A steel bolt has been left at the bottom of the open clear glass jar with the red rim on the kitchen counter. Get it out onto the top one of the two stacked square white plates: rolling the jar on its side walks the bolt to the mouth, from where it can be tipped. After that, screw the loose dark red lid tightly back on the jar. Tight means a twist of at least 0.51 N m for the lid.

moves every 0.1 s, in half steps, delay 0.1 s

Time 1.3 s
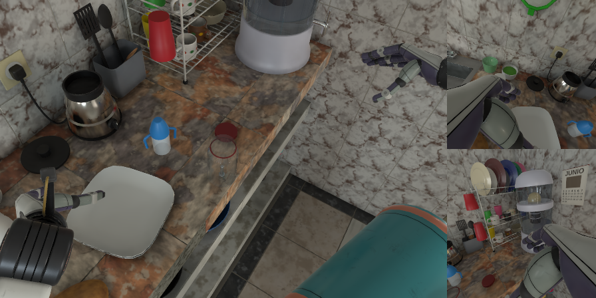C552 R585630406426567507495484599093t515490622i521603619m504605623r487605619l472601598e663668348 L435643336531564570595474482093t515510622i521397619m504395623r487394619l472399598e435644224

hold
R494506501499498502500
R487516500498496503500
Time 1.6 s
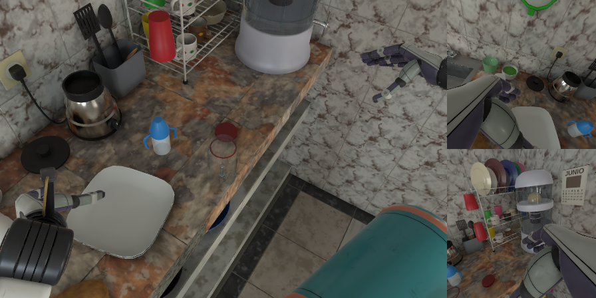C552 R585630406426567507495484599093t515490622i521603619m504605623r487605619l472601598e663668348 L435643336531564570595474482093t515510622i521397619m504395623r487394619l472399598e435644224

R472534504497494508500
R457554507494490511500
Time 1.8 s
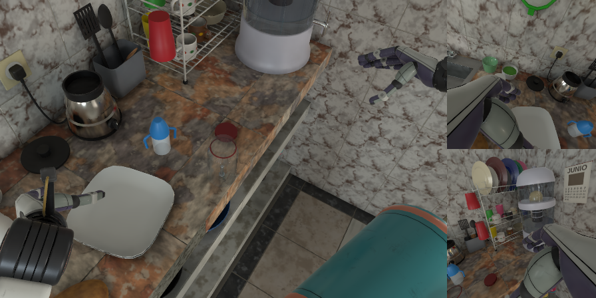C552 R583632406425566505494485599093t515490622i521603619m504605623r487605619l472601598e663669348 L435643336531564570595474482093t515510622i521397619m504395623r487394619l472399598e435644224

R443574509491486515500
R433586508491484518500
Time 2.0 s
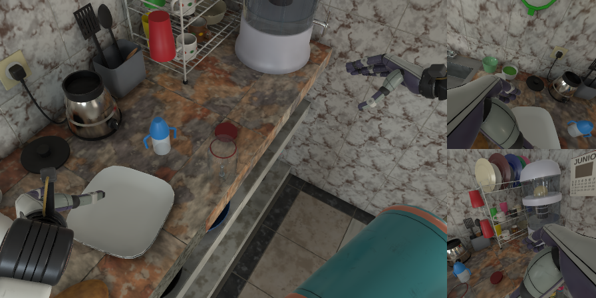C552 R578639407422562500490487599093t515490622i521603619m504605623r487605619l472601598e663673348 L435643336531564570595474482093t515510622i521397619m504395623r487394619l472399598e435644224

R427592509490484520500 L501498498
R424592509488484519500
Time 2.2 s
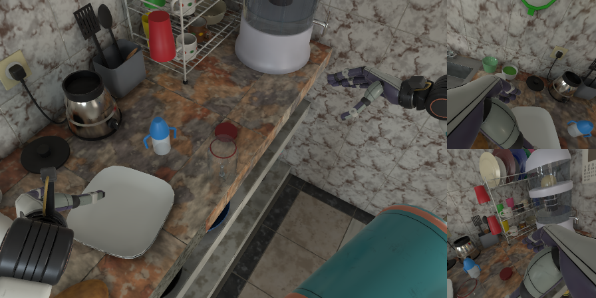C552 R568651408417555491483491598093t515490622i521603619m504605623r487605619l472601598e659683349 L435643336531564570595474482093t515510622i521397619m504395623r487394619l472399598e435644224

R424594510488484519500
R426594511490484520500
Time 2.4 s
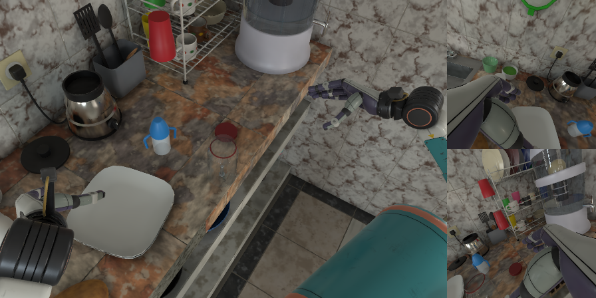C552 R561659408415550485479494598093t515490622i521603619m504605623r487605619l472601598e657687349 L435643336531564570595474482093t515510622i521397619m504395623r487394619l472399598e435644224

R427594509490482520500
R426594511490484520500
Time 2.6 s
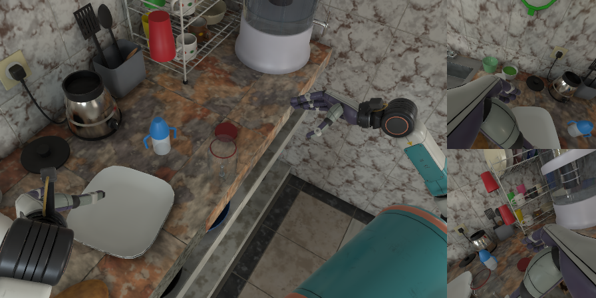C552 R553669409413543477473496596093t515490622i521603619m504605623r487605619l472601598e653695349 L435643336531564570595474482093t515510622i521397619m504395623r487394619l472399598e435644224

R424594509490484520500
R424594509490484520500
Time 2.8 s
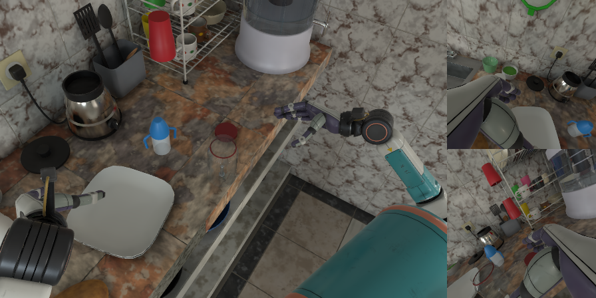C552 R544679410411535470467498594093t515490622i521603619m504605623r487605619l472601598e646702349 L435643336531564570595474482093t515510622i521397619m504395623r487394619l472399598e435644224

R430586509488484519500
R437578507491486515500
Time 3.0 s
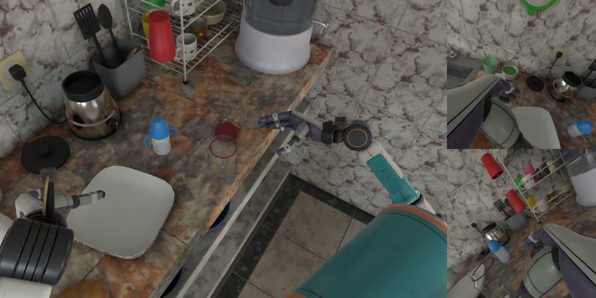C552 R534691411411525461459499591093t515490622i521603619m504605623r487605619l472602598e635712348 L435643336531564570595474482093t515510622i521397619m504395623r487394619l472399598e435644224

R454558504493490512500
R470538502497494508500
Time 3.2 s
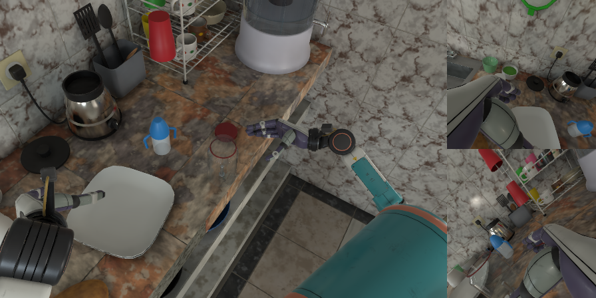C552 R530697411412520457456500590093t515490622i521603619m504605623r487605619l472601598e631715348 L435643336531564570595474482093t515510622i521397619m504395623r487394619l472399598e435644224

R486520502498498503500
R494506501
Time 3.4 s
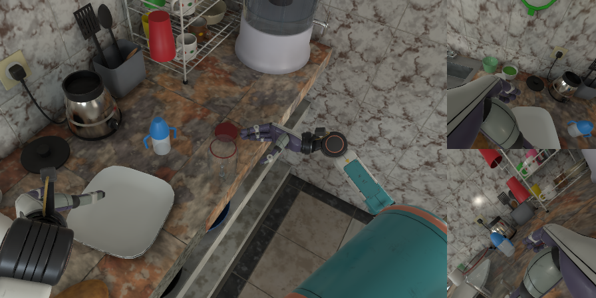C552 R527701411412517455454500589093t515490622i521603619m504605623r487605619l472601598e626717347 L435643336531564570595474482093t515510622i521397619m504395623r487394619l472399598e435644224

hold
hold
hold
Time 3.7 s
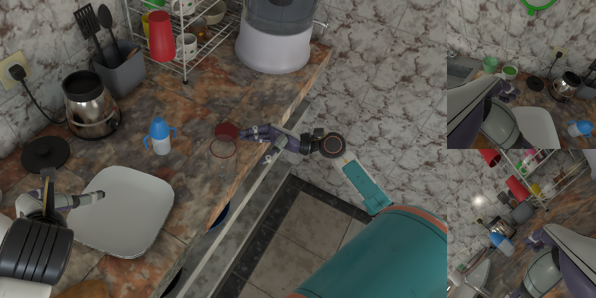C552 R527701411412517455455500589093t515490622i521603619m504605623r487605619l472602598e626717347 L435643336531564570595474482093t515510622i521397619m504395623r487394619l472399598e435644224

hold
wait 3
R491500493
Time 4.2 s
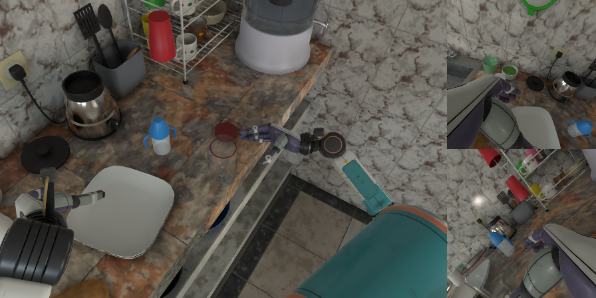C552 R527701411412518455455500589093t515490622i521603619m504605623r487605619l472601598e626717347 L435643336531564570595474482093t515510622i521397619m504395623r487394619l472399598e435644224

R478504486
R461508475
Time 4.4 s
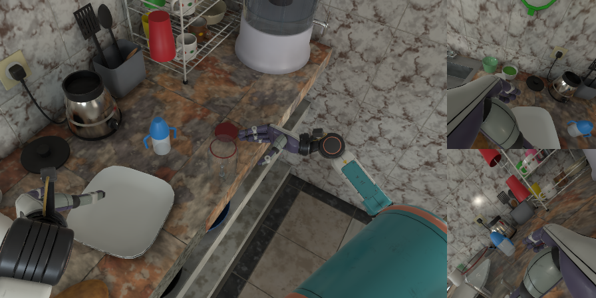C552 R525701410412518455455500589093t515490622i521603619m504605623r487605619l472602598e626717347 L435643336531564570595474482093t515510622i521397619m504395623r487394619l472399598e435644224

R446510468e473518492
R437508464
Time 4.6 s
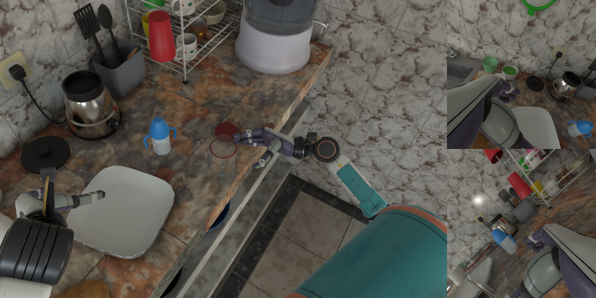C552 R520702407412518455455500589093t515490622i521603619m504605623r487605619l472602598e624718347 L435643336531564570595474482093t515510622i521397619m504395623r487394619l472399598e435644224

R434506464t500502500i500499501m500498500r500498500l500499501
R442504470t500505500i500496501m500495500r500495500l500497502
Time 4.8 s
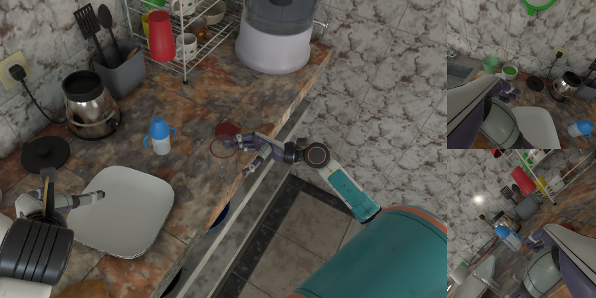C552 R511703403412518455455500589093t515491622i521603619m504605623r487605620l472601598e619721346 L435643336531564570595474482093t515510622i521397619m504395623r487394619l472399598e435644224

R453502476
R469500484t500504500i500497501m500495500r500496500l500497502
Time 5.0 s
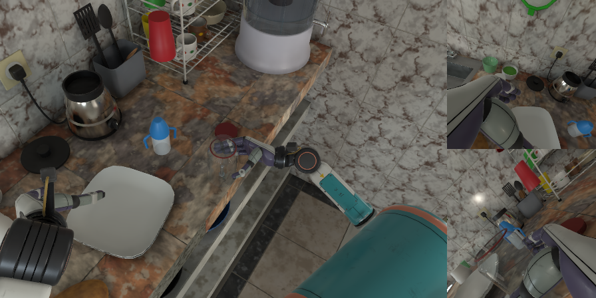C552 R506703400412517455455500589091t515494622i521600620m504601623r488601620l472599600e616721346 L435643336531564570595474482093t515510622i521397619m504395623r487394619l472399598e435644224

R483500489t500504500m500495500r500496500l500497502
Rt500505500i500503499m500495500r500495500l500496502
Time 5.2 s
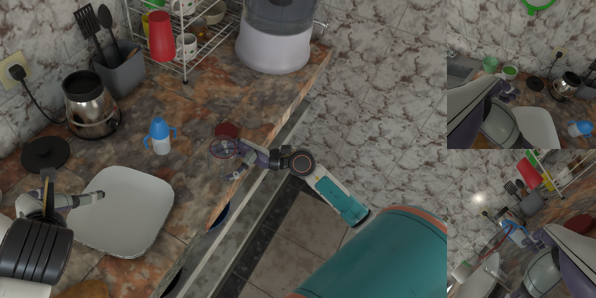C552 R504704399412518455454500589089t515496622i521600620m504600623r488600620l472598600e615722346 L435643336531564570595474482093t515510622i521397619m504395623r487394619l472399598e435644224

R498500499m500495500l500496502
Rt500505500i500503499m500495500r500496500l500496502
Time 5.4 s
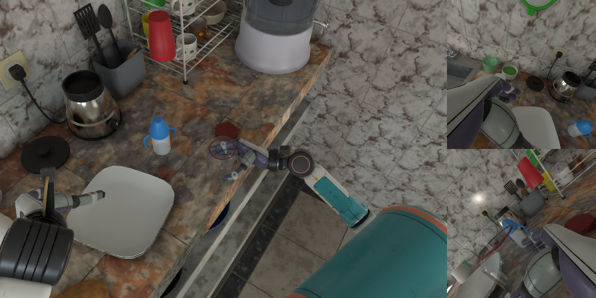C552 R504704399412518455455500589085t515498622i521601620m504596623r488596620l472596602e615722346 L435643336531564570595474482093t515510622i521397619m504395623r487394619l472399598e435644224

Rt500505500m500495500r500496500l501496502
Rt500499500m500495500r500496500l501496502
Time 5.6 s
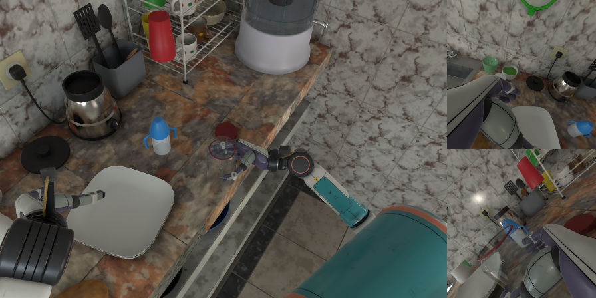C552 R504704399412518455455500589083t515500622i521603619m504593623r488594620l472592603e615722346 L435643336531564570595474482093t515510622i521397619m504395623r487394619l472399598e435644224

Rt500507500i500496501m500498500r500499500l500501500
Rt501526499i500487503m500493500r500497500
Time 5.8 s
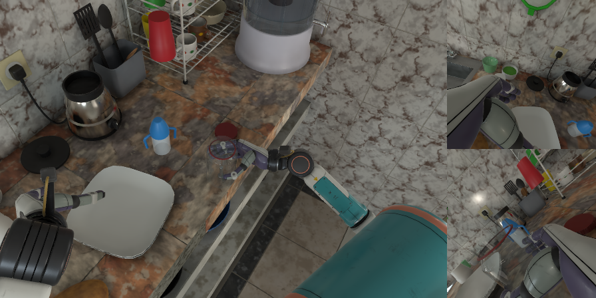C552 R504704399412518455455500589083t515499622i521603619m504592623r488593620l472591604e615722346 L435643336531564570595474482093t515510622i521397619m504395623r487394619l472399598e435644224

Rt503545493i499478504m500489500r500496500
Rt503548490i499478503m500485499r500493501
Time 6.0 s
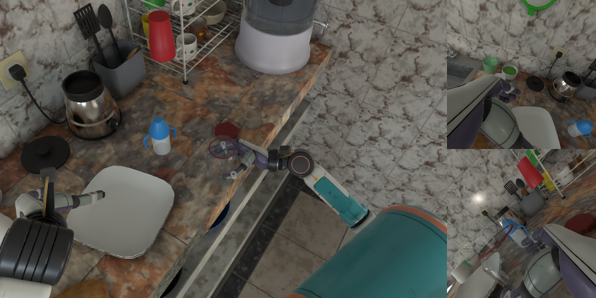C552 R504704399412518455455500589077t516503622i521597621m504593623r488593619l472593603e615722346 L435643336531564570595474482093t515510622i521397619m504395623r487394619l472399598e435644224

Rt503549487i499476503m500479498r500491501l500499500
R501498498t503550486l500496501
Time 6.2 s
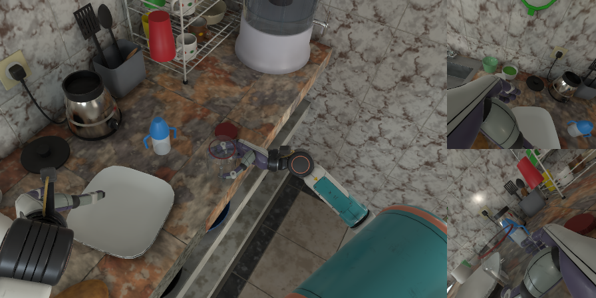C552 R504704399412518455455500589075t516504623i521596621m504592623r487593619l472593603e615722346 L435643336531564570595474482093t515510622i521397619m504395623r487394619l472399598e435644224

R501492498t503551485r501493500l500495502
R500484500502500501500i500478502m501484498
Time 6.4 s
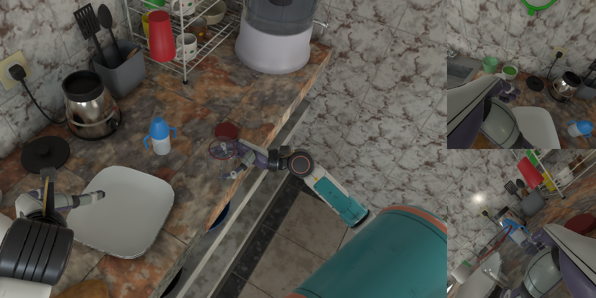C552 R504704398412517455455500589076t516501623i521594622m504589623r487591620l472591603e615722346 L435643336531564570595474482093t515510622i521397619m504395623r487394619l472399598e435644224

R494470498507500498500
R485462493513500490500
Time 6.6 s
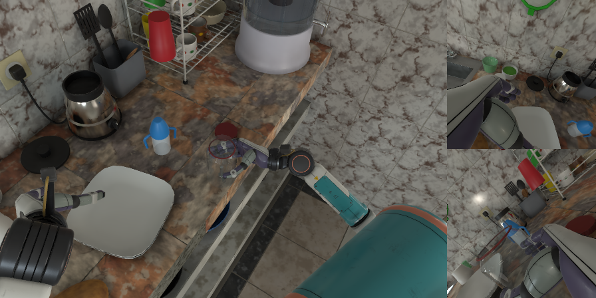C552 R504702399412518455455499589075t516502623i521594622m504589623r488591619l472589604e615721346 L435643336531564570595474482093t515510622i521397619m504395623r487394619l472399598e435644224

R473462489524502483500i499480502r500493500l501498501
R462466483534502476500
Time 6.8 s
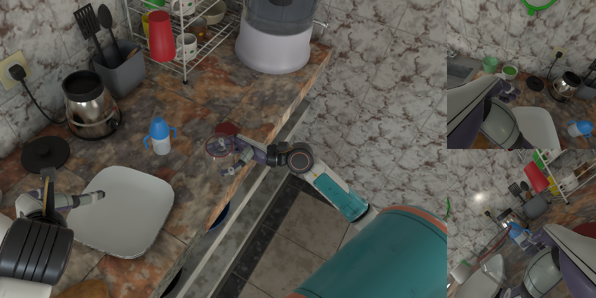C552 R501697398414528458455494589075t516502623i521594622m504589623r488591619l472589604e614717350 L435643336531564570595474482093t515510622i521397619m504395623r487394619l472399598e435644224

R450472479543502470500
R444480477547502466500
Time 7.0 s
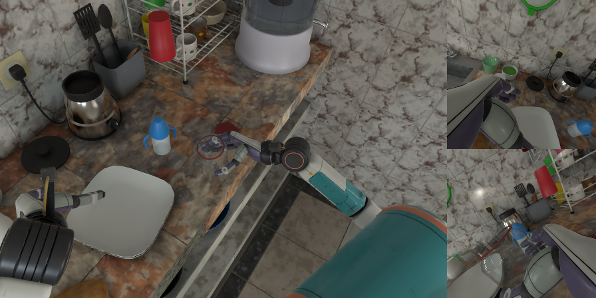C552 R497695396416539462455487588075t516502623i521595622m504589623r487591619l472588605e613715352 L435643336531564570595474482093t515510622i521397619m504395623r487394619l472399598e435644224

R441488475548502464500e449468526
R440490473550502465500e444466523
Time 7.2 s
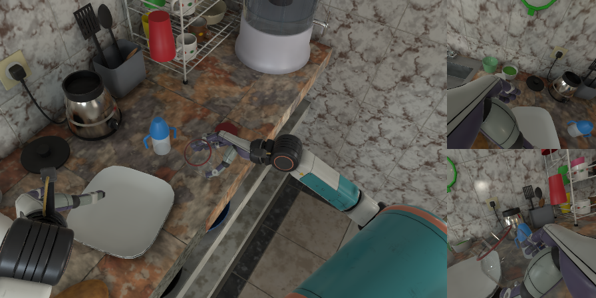C552 R491694394422556472453478585075t516502623i521595622m504589623r487591619l472588605e609710356 L435643336531564570595474482093t515510622i521397619m504395623r487394619l472399598e435644224

R440492473550502465500t501552484l500498501e451446530
R440492473550502465500e448440531
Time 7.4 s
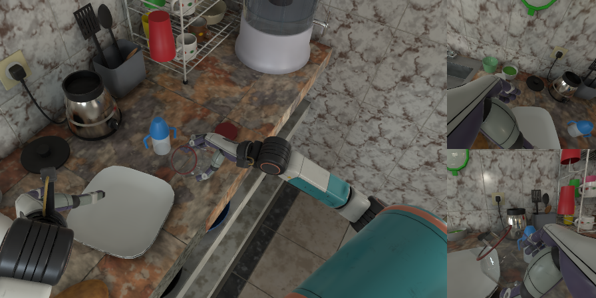C552 R484694391430570484450468580075t516502623i521595622m504589623r487591619l472588605e603707358 L435643336531564570595474482093t515510622i521397619m504395623r487394619l472399598e435644224

R440498473550504465500e440448522
R440504473550504465500e438438521
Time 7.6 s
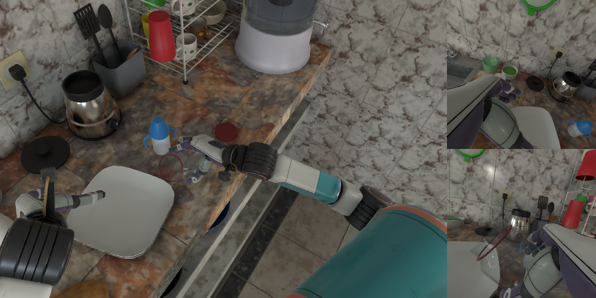C552 R478694389440580499446460574075t516502623i520595622m504589623r487591619l472588605e597700362 L435643336531564570595474482093t515510622i521397619m504395623r487394619l472399598e435644224

R444508474549502467500e441426520
R450516476546502467500e440430512
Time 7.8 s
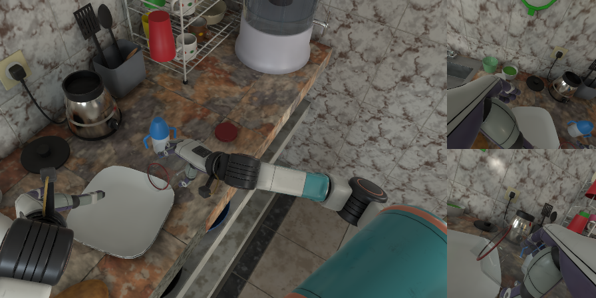C552 R470695386454586520440453564075t516502623i520595622m504589623r487591619l472588605e587690365 L435643336531564570595474482093t515510622i521397619m504395623r487394619l472399598e435644224

R459522481536502473500e446444504
R469522484528500481500e460458499
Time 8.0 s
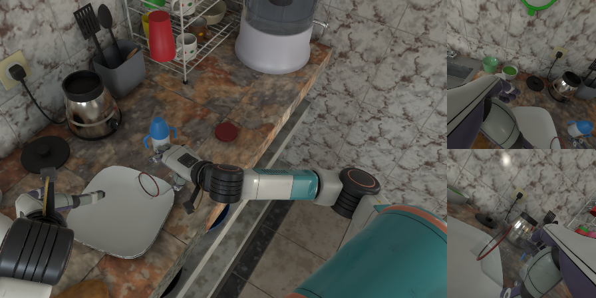C552 R467697385461587531436451559075t516502623i520595622m504589623r487591619l472588605e584686365 L435643336531564570595474482093t515510622i521397619m504395623r487394619l472399598e435644224

R485518491516500489500e477470500
R494512495506500495500t500552484i501480502r501492501e490478503
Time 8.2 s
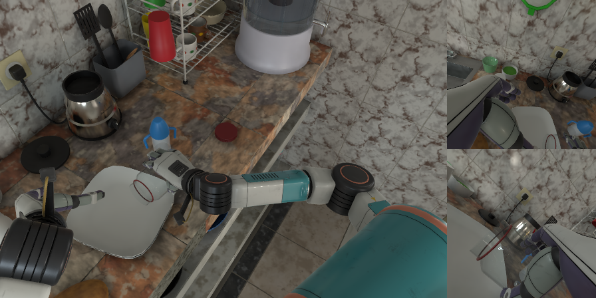C552 R464700384467586539433449554075t516502623i520595622m504589623r487591619l472588605e579681365 L435643336531564570595474482093t515510622i521397619m504395623r487394619l472399598e435644224

Re496490502
R500500500
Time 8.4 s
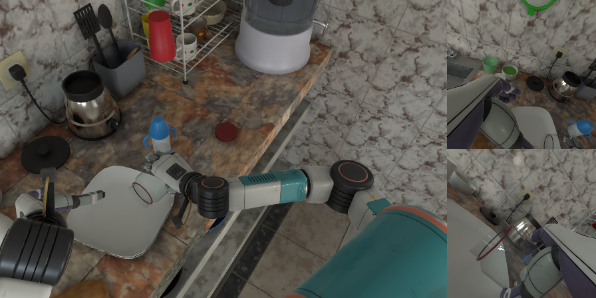C552 R464701384468586540432449554075t516502623i521595622m504589623r488591619l472588605e578679365 L435643336531564570595474482093t515510622i521397619m504395623r487394619l472399598e435644224

Rt500552484r500493500
hold
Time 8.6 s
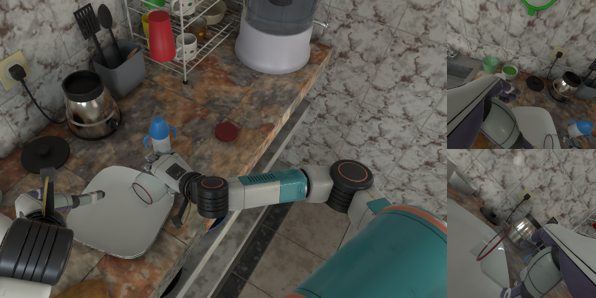C552 R464701384468586540432450554075t516502623i521595622m504589623r488591620l472588605e578679365 L435643336531564570595474482093t515510622i521397619m504395623r487394619l472399598e435644224

hold
R500498497496500495500e493482502
R498498496495500486500e488460503
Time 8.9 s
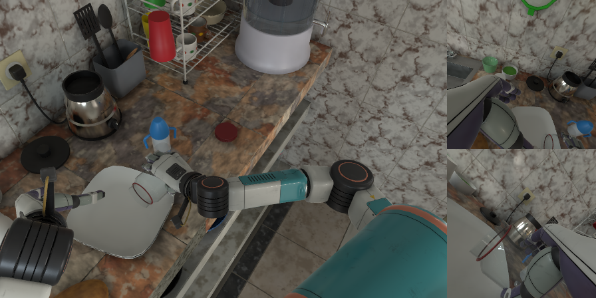C552 R464701384468586540432450554075t516502623i521595622m504589623r488591619l472588605e578679365 L435643336531564570595474482093t515510622i521397619m504395623r487394619l472399598e435644224

R496496495493502477500e474434500
R495496496489502469500e461412495
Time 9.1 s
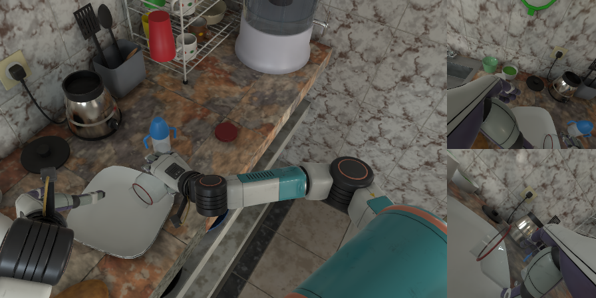C552 R464701383474589538429456555075t516502623i521595622m504589623r488591619l472588605e575671366 L435643336531564570595474482093t515510622i521397619m504395623r487394619l472399598e435644224

R494496495487502462500
R495496494486502459500
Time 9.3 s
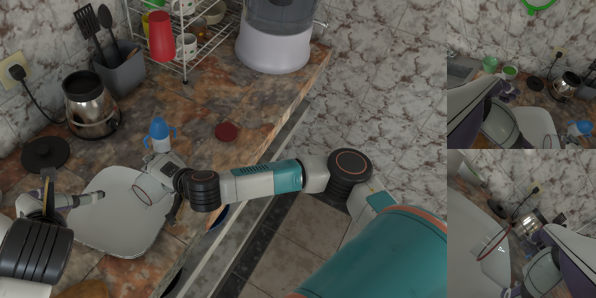C552 R463702383483592535426465557075t516502623i521595622m504589623r488591619l472588605e572666365 L435643336531564570595474482093t515510622i521397619m504395623r487394619l472399598e435644224

R495496494486502459500
R495496494487502462500
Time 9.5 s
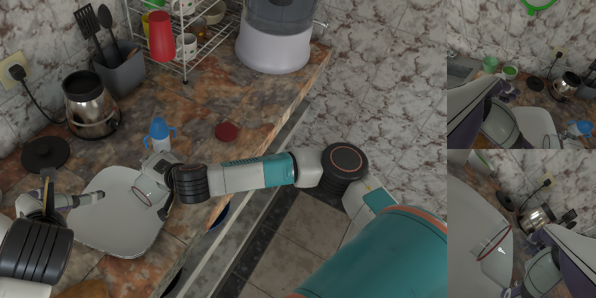C552 R463702382498595530422480559075t516502623i521595622m504589623r488591619l472588605e566660363 L435643336531564570595474482093t515510622i521397619m504395623r487394619l472399598e435644224

R493498492492502468500
R495498494499500479500
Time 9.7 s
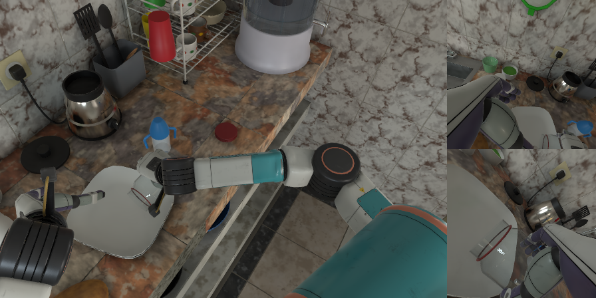C552 R463701381512596525420494560075t516502623i521595622m504589623r488591619l472588605e560657359 L435643336531564570595474482093t515510622i521397619m504395623r487394619l472399598e435644224

R498496496510496497500
R501496496522494514500e525514517
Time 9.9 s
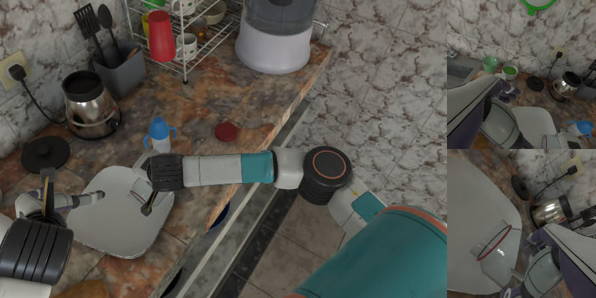C552 R463701381521595524420502560075t516502623i521595622m504589623r488591619l472588605e556655356 L435643336531564570595474482093t515510622i521397619m504395623r487394619l472399598e435644224

R502498497527492524500
R501498496529492528500
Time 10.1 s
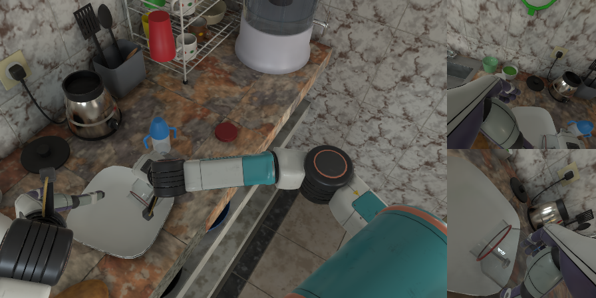C552 R462701380513593534419490557075t516502623i521595622m504589623r488591619l472588605e560657359 L435643336531564570595474482093t515510622i521397619m504395623r487394619l472399598e435644224

R501498496531492529500t499552484i500481502r501492501l499497501
R501500493531490529500
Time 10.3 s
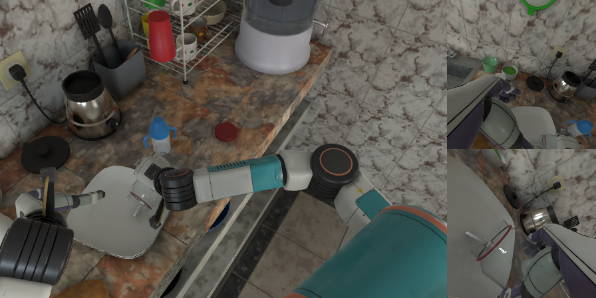C552 R462701381502589545419475553075t516502623i521595622m504589623r488591619l472588605e564658361 L435643336531564570595474482093t515510622i521397619m504395623r487394619l472399598e435644224

R498498493530492521500e518532509
R496496492529494512500e506538502
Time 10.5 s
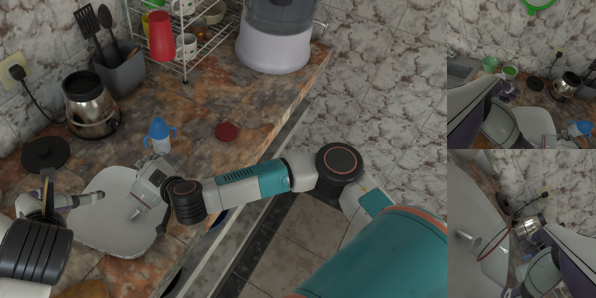C552 R462701380493585553420464548075t515502623i521595622m504589623r488591620l472588605e565659362 L435643336531564570595474482093t515510622i521397619m504395623r487394619l472399598e435644224

R493492489526496500500i500482502r501493500l500497501e491512495
R494490488526498490500e476480489
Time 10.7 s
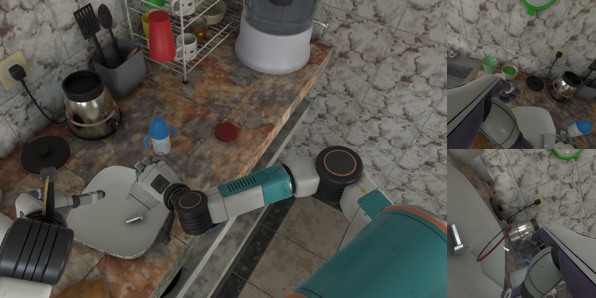C552 R461700380488578561421455542075t515502623i521595622m504589623r488591620l472589605e566664363 L435643336531564570595474482093t515510622i521397619m504395623r487394619l472399598e435644224

R493490489521500486500
R495490494515500487500
